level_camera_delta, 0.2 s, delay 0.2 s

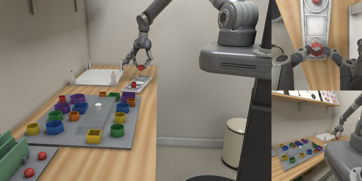R 32 352 1433, -8 99 -8, -94 -5 35, 26, tips 0 -26 176, 30 108 169, 0 24 178, -30 108 169. Camera 472, 0 35 94, 100 1 0

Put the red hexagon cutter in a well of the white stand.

R511526534501496500485t500504499i500500500m500494498r500500500
